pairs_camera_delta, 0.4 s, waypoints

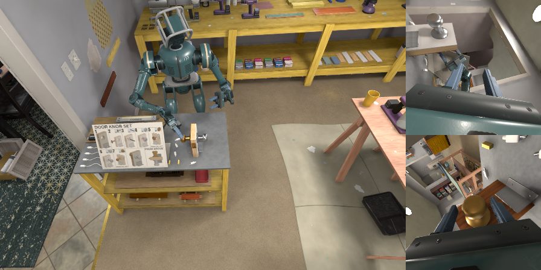R -130 19 1435, 57 80 -18, 5 18 98, 72. L 54 -208 1513, -65 41 -64, -10 -88 -46, 44. Base. Camera 1258, -6 -62 -78

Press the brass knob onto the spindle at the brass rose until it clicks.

R: position x=-44 y=-55 z=-4 | L: position x=+0 y=+0 z=+0 | base forward=+0 left=+0 turn_left=+0.0
